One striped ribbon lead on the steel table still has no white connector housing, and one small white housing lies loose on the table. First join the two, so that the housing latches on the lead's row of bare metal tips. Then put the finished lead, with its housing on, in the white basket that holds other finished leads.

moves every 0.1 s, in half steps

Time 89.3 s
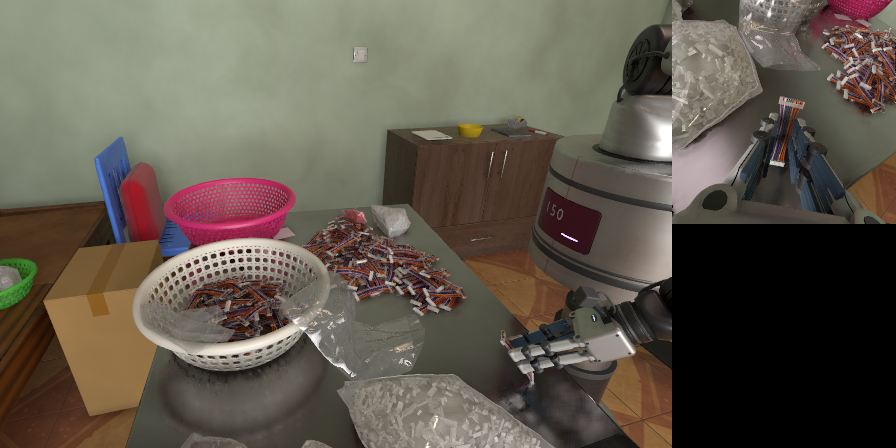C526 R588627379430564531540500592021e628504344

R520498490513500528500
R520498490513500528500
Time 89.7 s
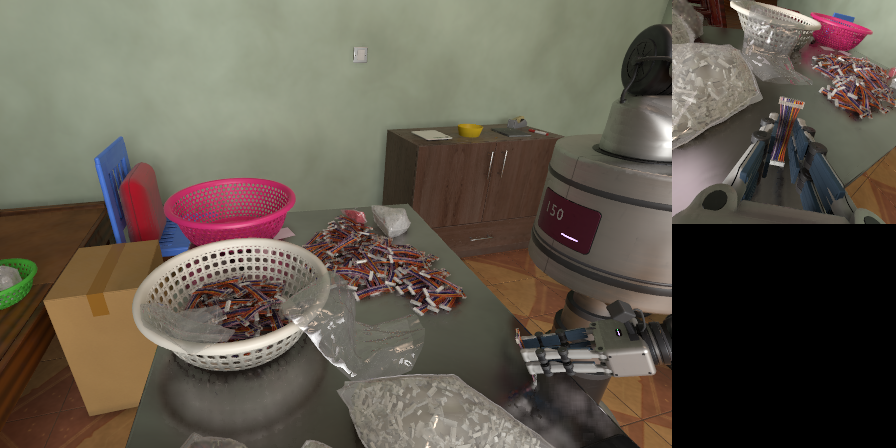C526 R592626377419547535540500592021e642514342

R514500495510498523500
R509502496509500518500
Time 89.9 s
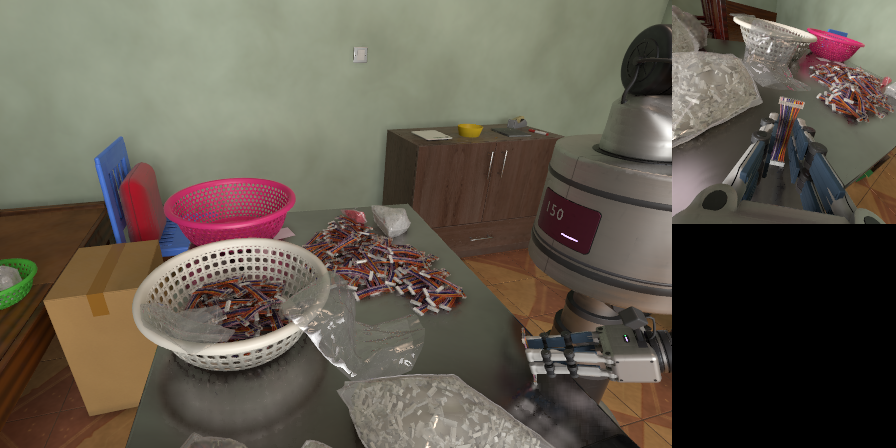C526 R594626377415539536539500592021e647519342

R506504498
R503506498
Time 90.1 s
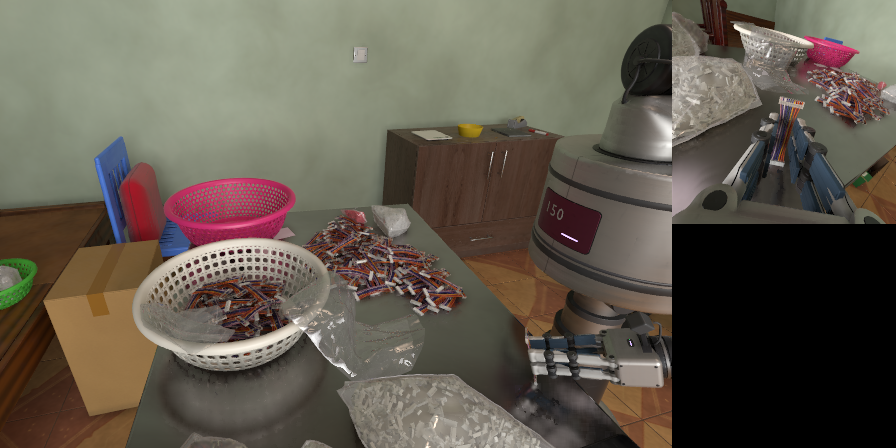C526 R594626377414536537540500592021e649522342

R502508499500500500500
R500510497
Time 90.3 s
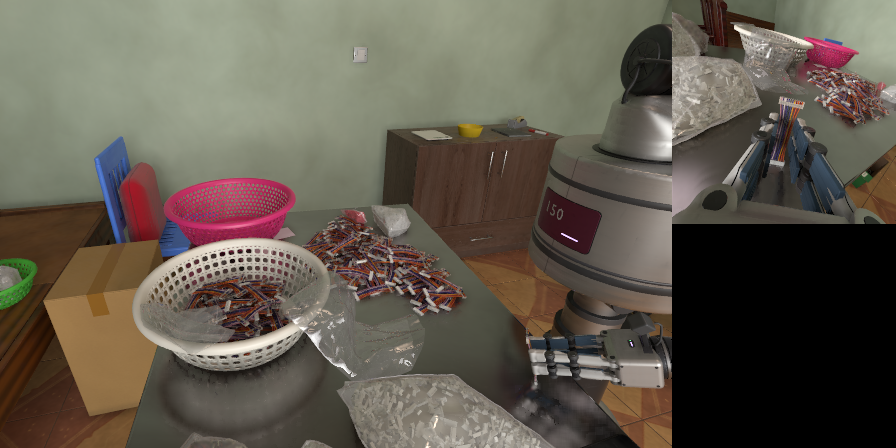C526 R594627377414535537540500592021e650522342

R500512497
R500512497
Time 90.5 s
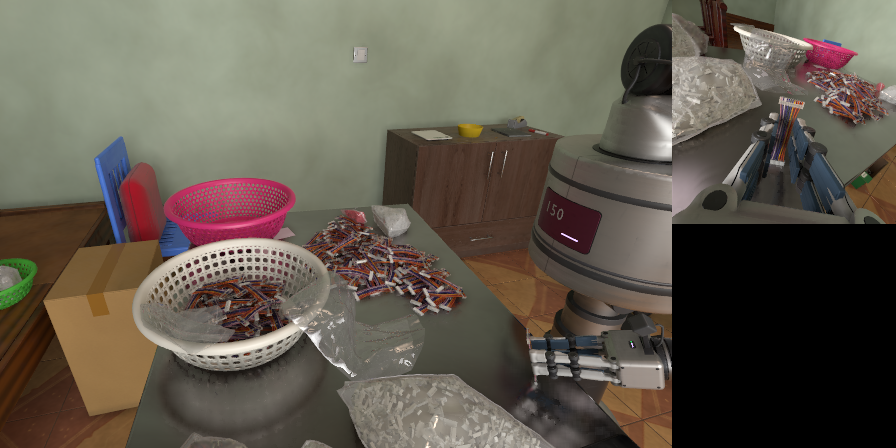C526 R594627377414534538540500592021e650523342

hold
hold
R499510498
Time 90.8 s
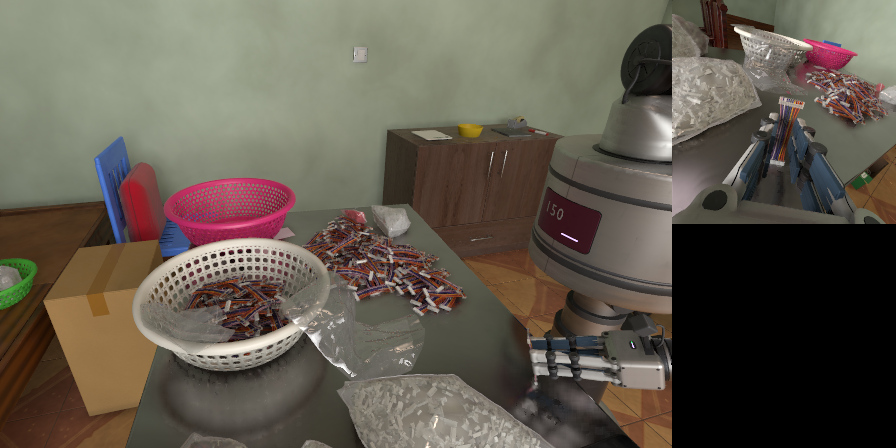C526 R595627377414534538540500592021e650523342

R497506500
R496502501
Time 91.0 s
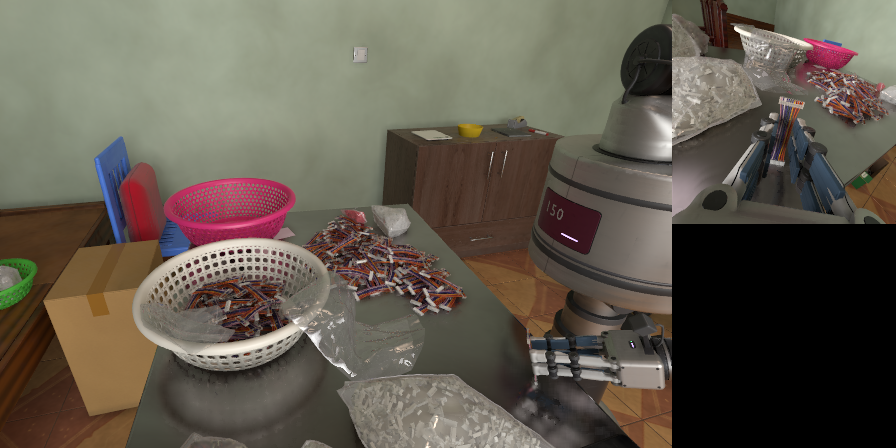C526 R594627377414535537540500592021e650523342

R496498501
R496496501
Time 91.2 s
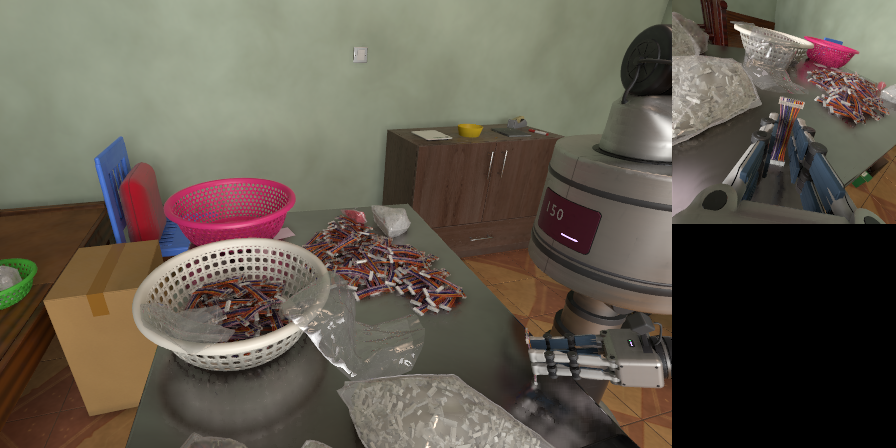C526 R594626377414536537540500592021e649522342

R497494500
hold
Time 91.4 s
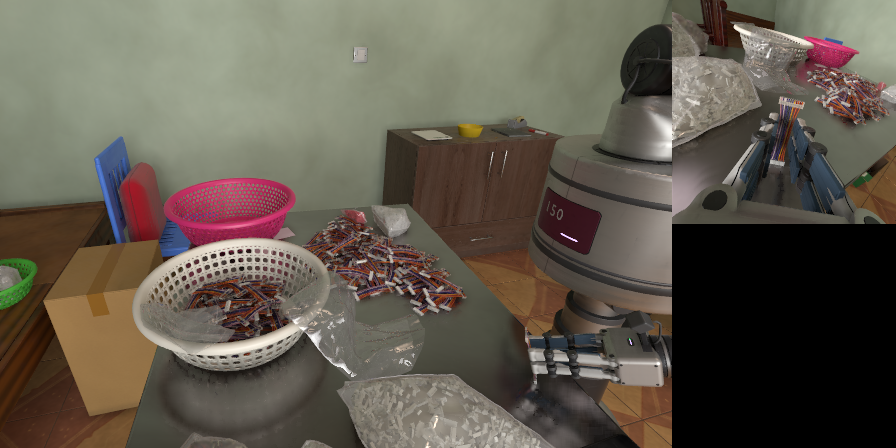C526 R594626377414536537540500592021e649521342

hold
hold
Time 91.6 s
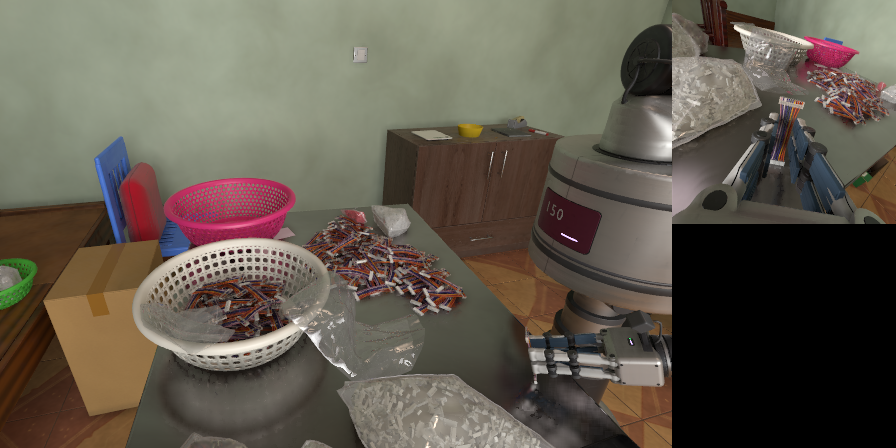C526 R594626377414536537540500592021e649521342

R493478500
R486454501498500501500
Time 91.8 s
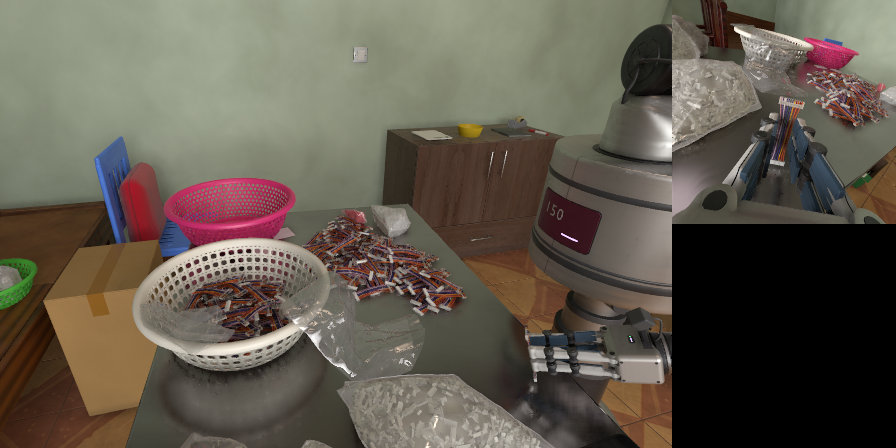C526 R593623377414536537540500592021e649520342

R477438502498486511500
R468434504498468521500
